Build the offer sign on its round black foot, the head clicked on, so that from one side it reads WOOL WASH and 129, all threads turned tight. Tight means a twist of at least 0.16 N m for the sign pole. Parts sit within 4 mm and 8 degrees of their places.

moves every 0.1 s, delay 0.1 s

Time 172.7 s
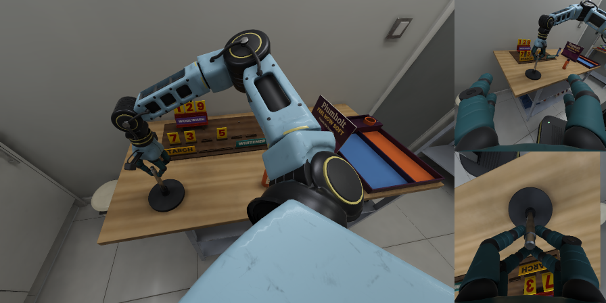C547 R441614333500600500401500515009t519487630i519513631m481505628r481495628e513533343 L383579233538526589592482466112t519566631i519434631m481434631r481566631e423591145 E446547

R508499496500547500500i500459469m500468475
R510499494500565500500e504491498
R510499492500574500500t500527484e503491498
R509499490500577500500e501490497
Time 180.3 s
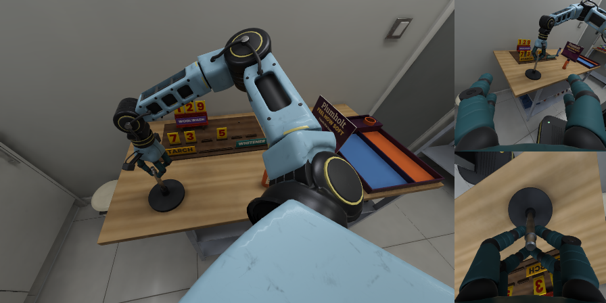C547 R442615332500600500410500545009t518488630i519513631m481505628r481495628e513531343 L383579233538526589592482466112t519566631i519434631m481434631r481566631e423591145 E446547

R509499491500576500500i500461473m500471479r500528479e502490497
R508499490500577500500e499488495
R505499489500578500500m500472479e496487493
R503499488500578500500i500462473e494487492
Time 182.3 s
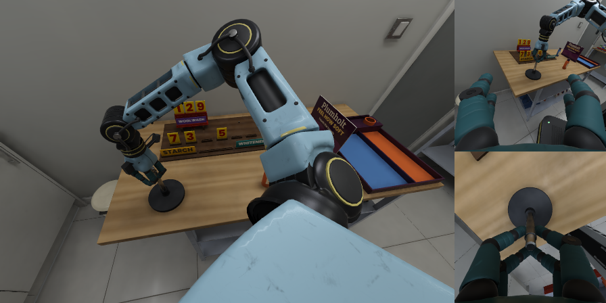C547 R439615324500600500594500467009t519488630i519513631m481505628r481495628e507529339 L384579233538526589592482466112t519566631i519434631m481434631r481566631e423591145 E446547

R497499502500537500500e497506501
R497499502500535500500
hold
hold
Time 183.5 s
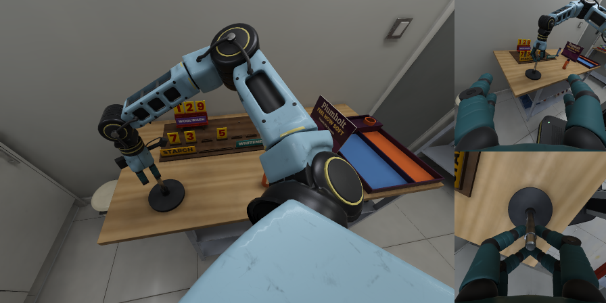C547 R437615326500600500556500417009t519488630i519513631m481505628r481495628e507531339 L384579233538526589592482466112t519566631i519434631m481434631r481566631e423591145 E446547

Rt499523488i500464476m500474482r500525482
Rt499524487i500463475m500473481r500526481
Rt500525486i500461472m500472479r500528479
hold
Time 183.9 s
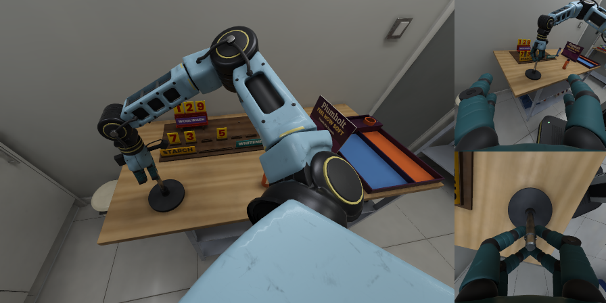C547 R436615326500600500548500412009t518488630i519513631m481505628r481495628e506531339 L383579233538526589592482466112t519566631i519434631m481434631r481566631e423591145 E446547

R501499499500504500500
R500499502500521500500e499501500
R499499505500537500500
R499499505500535500500e499502500
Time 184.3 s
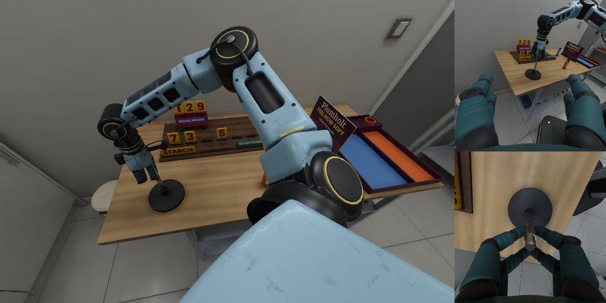C547 R436615327500600500533500406009t518488630i519513631m481505628r481495628e506531339 L384579233538526589592482466112t519566631i519434631m481434631r481566631e423591145 E446547

hold
hold
hold
hold
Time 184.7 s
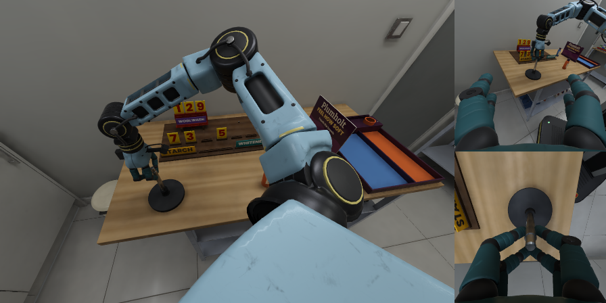C547 R436615328500600500515500401009t517488630i519513631m481505628r481495628e506531340 L383579233538526589592482466112t519566631i519434631m481434631r481566631e423591145 E446547

hold
R501498499t501519491i500469482m500478486r500522486
R501496499t500507497i500489495m500492496r500508496
R501490499t500499500i500501500m500501500r500499500
R501482499t500497500i500503500m500503500r500497500
R501470499t500496500i500505500m500505500r500495500
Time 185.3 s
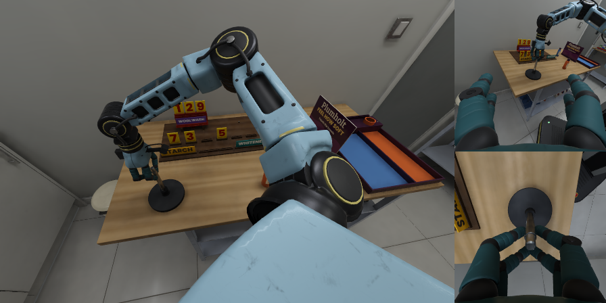C547 R436614327500600500514500401013t517486631i519515631m481506628r481493628e507530339 L383579233538526589592481466112t519566631i519434631m481434631r481566631e423591145 E446547

R502461500500501500500t501488500i500511500m500514502r500486502
R507451504t501487500i500509500m500515502r500485502
R514446509500502500500t501493500m500513502e522483500
R529457519500502500500t501499500r500493501e535490506
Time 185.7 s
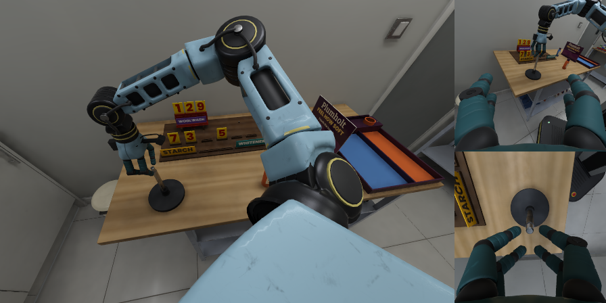C547 R437601328500600500513500401034t518474631i519524631m481519630r481481630e511525339 L383579233538526589592482466112t519566631i519434631m481434631r481566631e423591145 E446547

R544473529501503500500m500504501r500496501e547498511
R556488537501504500500e556506513
R561496541501504499500e560512512
R563499542500504499500m500501500e561518509
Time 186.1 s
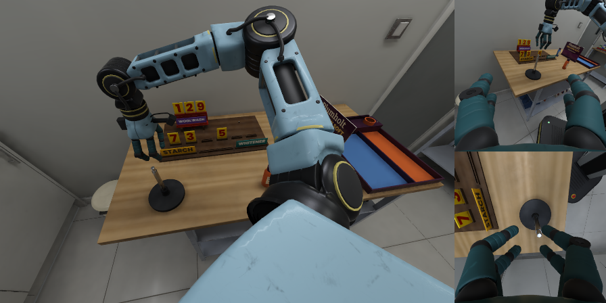C547 R449593337499600501510501400034t519475631i519525631m481524631r481476631e528525343 L383579233538526589592482466112t519566631i519434631m481434631r481566631e423591145 E446547

R563501542500504499500r500499500e560523506
R563501541500505499500e558527502
R563501541501505499500e556532499
R563501541501505499500
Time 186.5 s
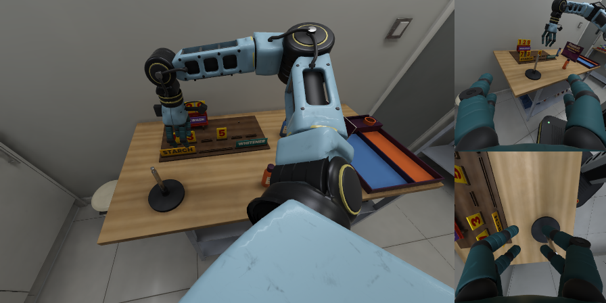C547 R468592351499600501505501400034t519475631i519525631m481525631r481475631e547534345 L383579233538526589592482466112t519566631i519434631m481434631r481566631e423591145 E446547

R563502541501504499500
R563502541501504498500
R563502541501504498500
R563502541501505498500
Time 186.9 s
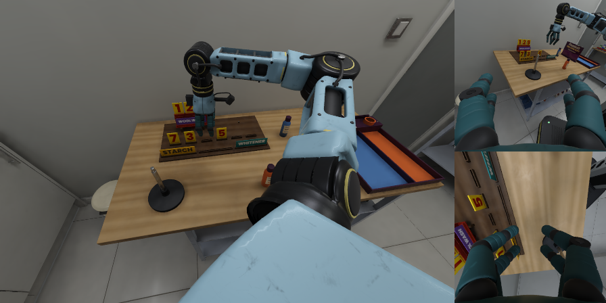C547 R487592365498600501500501400034t519475631i519525631m481525631r481475631e562547342 L383579233538526589592482466112t519566631i519434631m481434631r481566631e423591145 E446547

R563502541501505498500
R563502541501505498500
R563502541501505498500
R563501541501505499500
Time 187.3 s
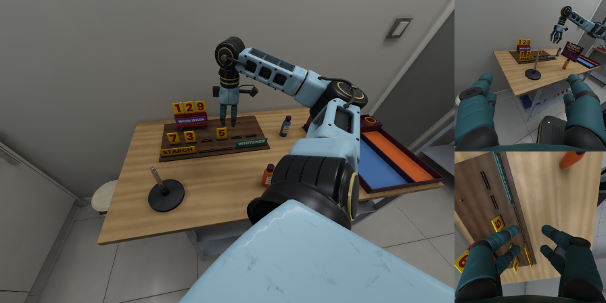C547 R506592379499600502495502400034t519475631i519525631m481525631r481475631e570559338 L383579233538526589592482466112t519566631i519434631m481434631r481566631e423591145 E446547

R564501541501505499500e509515492
R564501541501505498500
R564501541501505498500
R564500541502505498500
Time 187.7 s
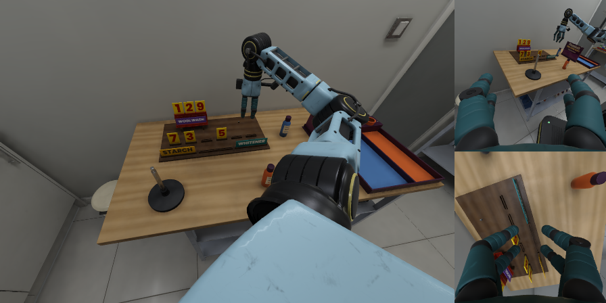C547 R524592393499600502490502401034t519475631i519525631m481525631r481475631e572563336 L383579233538526589592482466112t519566631i519434631m481434631r481566631e423591145 E446547

R563500540502504498500
R561500539502504498500
R555500535502504498500
R540500525
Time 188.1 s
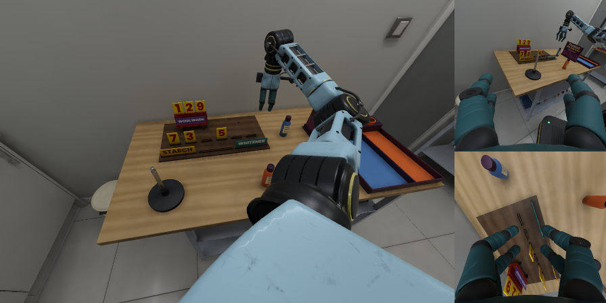C547 R543593406499600502486502401034t519475631i519525631m481525631r481475631e571561337 L383579233538526589592482466112t519566631i519434631m481434631r481566631e422591145 E446547

hold
hold
R504499501
hold
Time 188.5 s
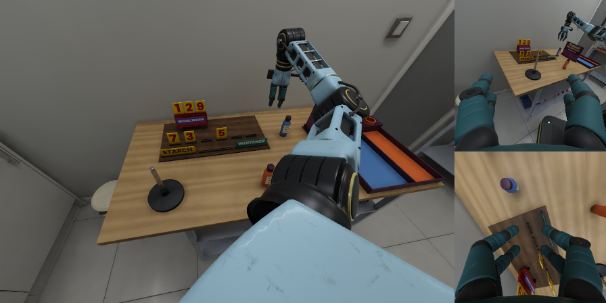C547 R551593411500600504484503401034t519475631i519525631m481525631r481475631e570559338 L383579233538526589592482466112t519566631i519434631m481434631r481566631e422591145 E446547

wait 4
R500499498
hold
hold
hold
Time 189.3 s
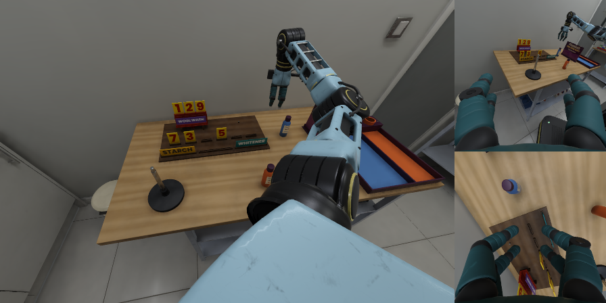C547 R551593411500600504484504401034t519475631i519525631m481525631r481475631e570559338 L383579233538526589592482466112t519566631i519434631m481434631r481566631e422591145 E446547

B503500504
B512499516
R499499499 B523499532
B534499548
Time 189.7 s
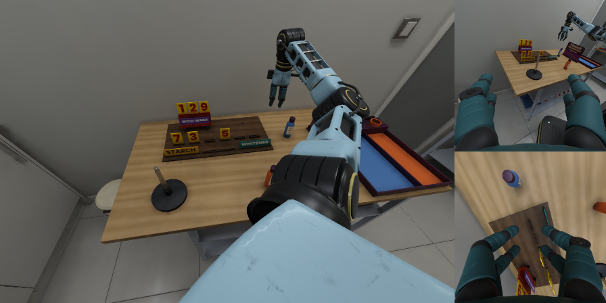C547 R550592411500600504484504401034t519475631i519525631m481525631r481475631e568559339 L383578233538526589592482466112t519566631i519434631m481434631r481566631e420591146 E446547

B543500559
B548500565
B548500566
B544500562
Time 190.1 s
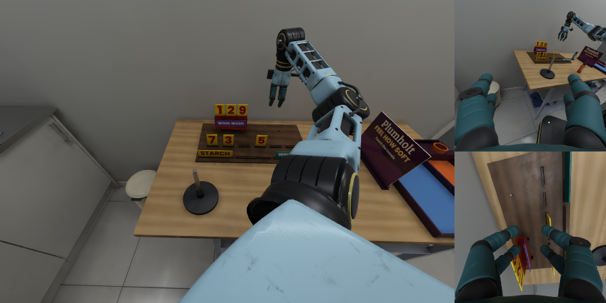C547 R551593411501600504484504401034t519475631i519525631m481525631r481475631e571559337 L383579233538526589592481466112t519566631i519434631m481434631r481566631e423591144 E446547

B538500553
B529499540
B517499524
hold
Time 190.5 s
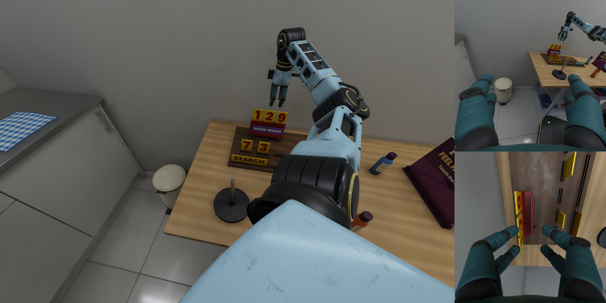C547 R552593411501600504484504401034t519475631i519525631m481525631r481475631e572559337 L384579232538526589592481466112t519566631i519434631m481434631r481566631e424591144 E446547

R504499497500500501500
hold
hold
hold
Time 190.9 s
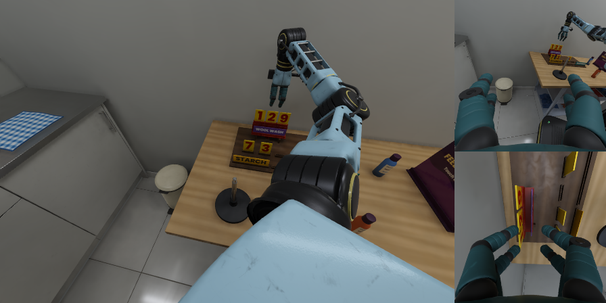C547 R551593411500600504484504401034t519475631i519525631m481525631r481475631e569559338 L383579233538526589592482466112t519566631i519434631m481434631r481566631e422591145 E446547

hold
hold
hold
hold
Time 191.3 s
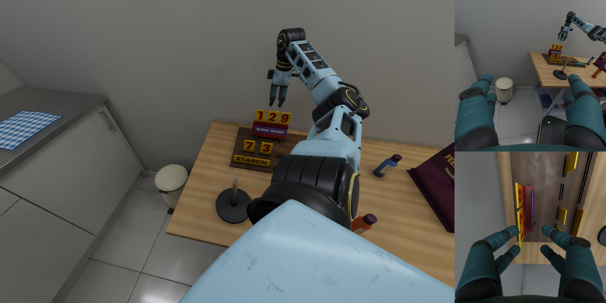C547 R551593411500600504484504401034t519475631i519525631m481525631r481475631e570559338 L383579233538526589592482466112t519566631i519434631m481434631r481566631e423591145 E446547

hold
hold
R502507504
R505515508
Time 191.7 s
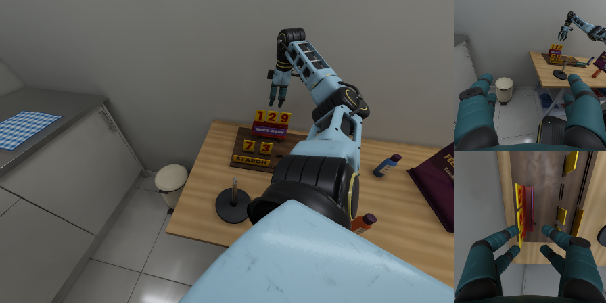C547 R551593411500600504484504401034t519475631i519525631m481525631r481475631e570559338 L383579233538526589592482466112t519566631i519434631m481434631r481566631e423591145 E446547

R506523512
R507526514
R507526515501501500500
R507523514
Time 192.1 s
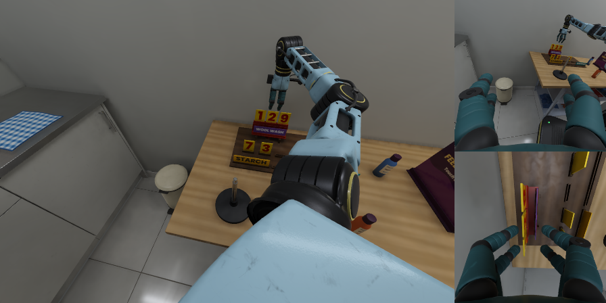C547 R552601416500600503484503401034t519475631i519525631m481525631r481475631e568556340 L383579233538526589592482466112t519566631i519434631m481434631r481566631e422591145 E446547

R506515509
R504507505
hold
hold
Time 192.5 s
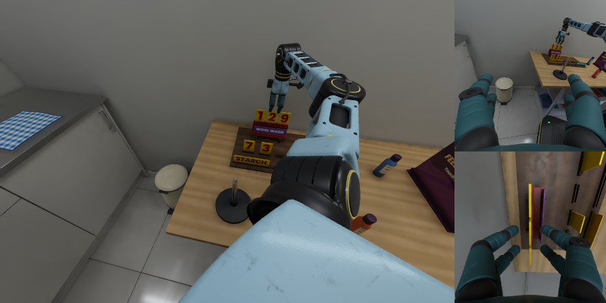C547 R554605418500600504483504402034t519475631i519525631m481525631r481475631e566553341 L383579233538526589592482466112t519566631i519434631m481434631r481566631e423591145 E446547

hold
hold
R500512498t500504500i500495500m500495500r500505500
R500526497500501500500
R500541497t500504500i500495500
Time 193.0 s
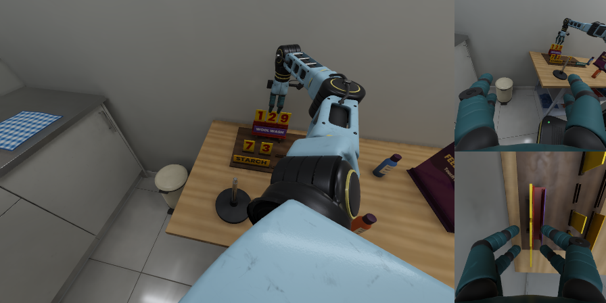C547 R554608418500600504483504402028t519478631i519522631m481522631r481478631e566554341 L383579233538526589592482466112t519566631i519434631m481434631r481566631e423591145 E446547

R501550498t500500501i500499500m500499500r500501500
R501550499t500507498i500488496m500488496r500512496
R502543499t500503500i500498500m500498500r500502500
R501528499t500508497i500487496m500488496r500512496
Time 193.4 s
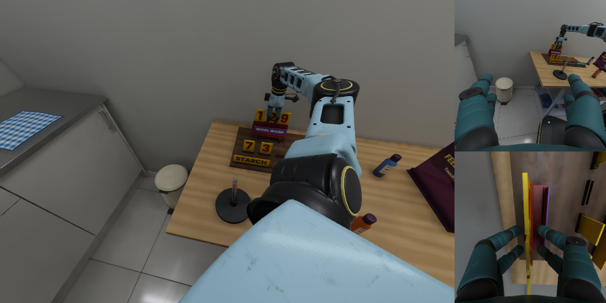C547 R553624418501600503482503402016t519483630i519515630m481515629r481485629e564554342 L383579233538526589592482466112t519566631i519434631m481434631r481566631e422591145 E446547

Rt500499501i500504502m500504502r500496502
R501505499i500504501
hold
hold
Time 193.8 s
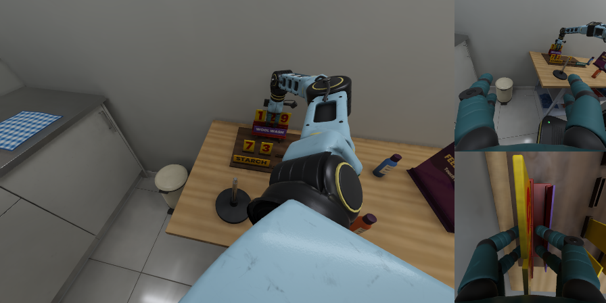C547 R554628418500600504482504402019t519482631i519517631m481517631r481482631e563553342 L383579233538526589592482466112t519566631i519434631m481434631r481566631e423591145 E446547

Rr500499500
Rt500505500i500496500m500495500r500505500
hold
Rt500505500m500495500r500505500
Rt500505500i500496500m500495500r500505500
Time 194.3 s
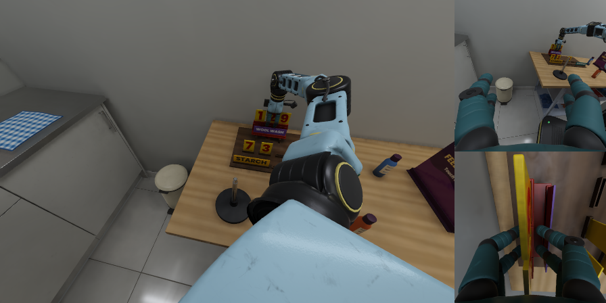C547 R554628418500600504482504402013t519486631i519515631m481514631r481485631e563553342 L383579233538526589592482466112t519566631i519434631m481434631r481566631e423591145 E446547

Rt500505500i500496500m500495500r500505500
Rt500499500i500496500m500495500r500505500
Rt500499500i500498501m500500499r500500499
Rt500512495i500484493m500482492r500517492
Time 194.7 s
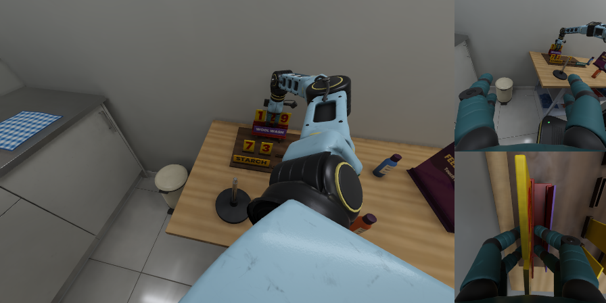C547 R554628418500600504482504402009t519487631i519512631m481512632r481488632e563553342 L383579233538526589592482466112t519566631i519434631m481434631r481566631e423591145 E446547

Rt500524487i500469480m500467479r500533479
Rt500530480i500460468m500458467r500542467
R500497499t500529481
R500488498t500528482r500540468
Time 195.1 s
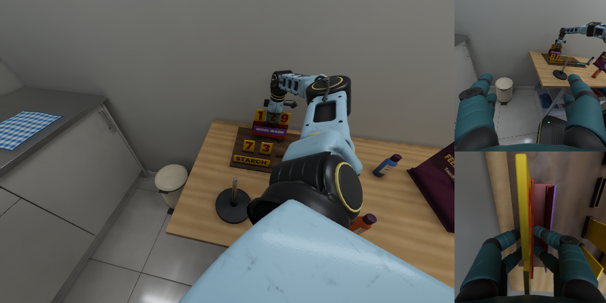C547 R554628418500600504482504402003t519490630i519510631m481510631r481490631e563553342 L383579233538526589592482466112t519566631i519434631m481434631r481566631e423591145 E446547

R498477497500499500500
R490467491500495500500
R480459484500491500500
R471453477500487499500
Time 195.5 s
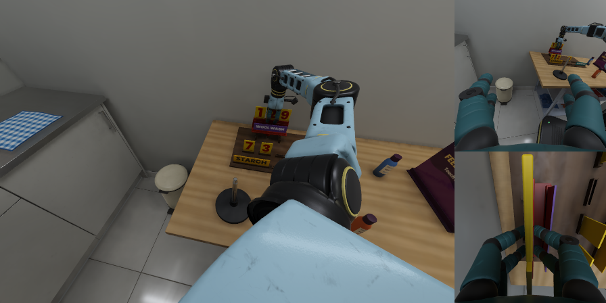C547 R551620416500600503486503401003t519490630i519510631m481510631r481490631e567557340 L383579233538526589592482466112t519566631i519434631m481434631r481566631e422591145 E446547

R465448473500485499500e513516490
R463446471500483499500e508506494
R462446470500482499500
R461446469499482500500
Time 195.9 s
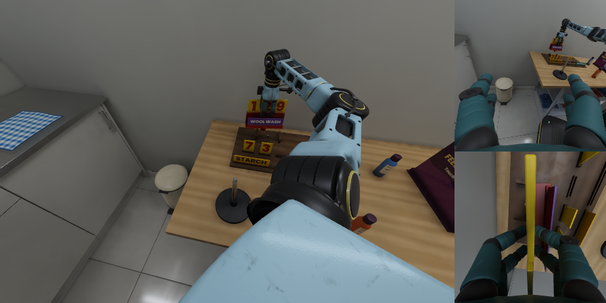C547 R540604408500600504504504400003t519490630i519510631m481510631r481490631e571561337 L383579233538526589592482466112t519566631i519434631m481434631r481566631e422591145 E446547

R461447469499482500500
R459448468499481500500
R458450467499481499500
R454454465498481500500
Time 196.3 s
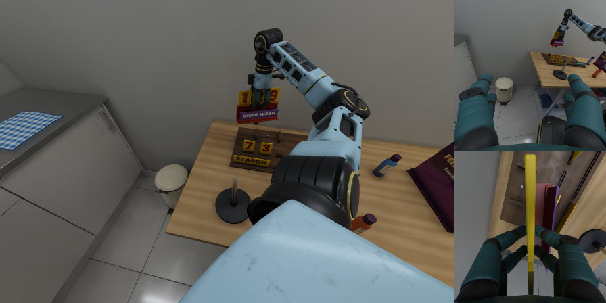C547 R527588399500600504523504403003t519491630i519510631m481510631r481490631e570559338 L383579233538526589592482466112t519566631i519434631m481434631r481566631e423591145 E446547

R451460463498481500500
R448469460498480500500
R446478458498480500500
R444487457498481500500
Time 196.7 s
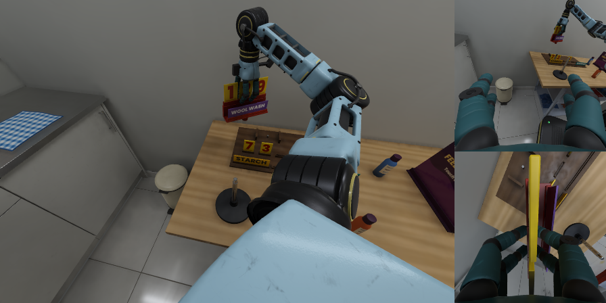C547 R512577387500600503543503410003t519491630i519510631m481510631r481490631e567552340 L383579233538526589592482466112t519566631i519434631m481434631r481566631e423591145 E446547

R442494456498482500500
R442498456499483500500
R442500455498483500500e476472507
R442500455498483500500
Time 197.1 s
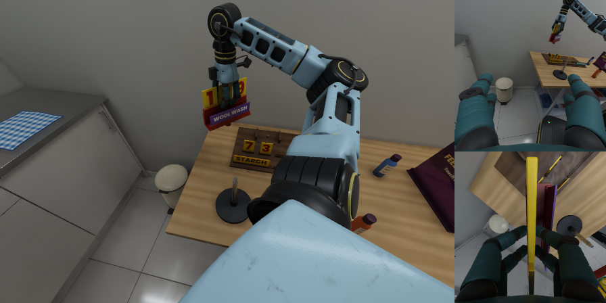C547 R494576374500600503559502419003t519491630i519510631m481510631r481490631e561543342 L383579233538526589592482466112t519566631i519434631m481434631r481566631e423591145 E446547

R442501455498482500500
R441501455498482501500
R442501455498482501500
R442501455498483501500e454473502
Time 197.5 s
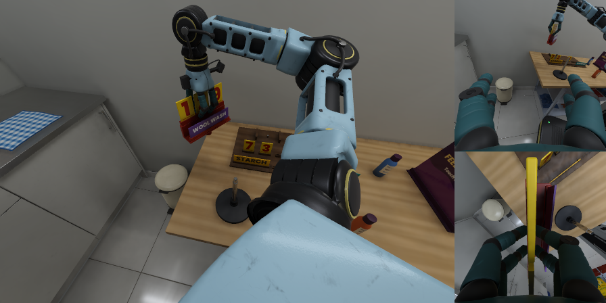C547 R476576360501600502573501432003t519491630i519510631m481510631r481490631e550532344 L383579233538526589592482466112t519566631i519434631m481434631r481566631e423591145 E446547

R442501456499483501500e451475500
R441501456499483501500e447478498
R441501456499483501500e444480495
R441501455498482501500e442484492
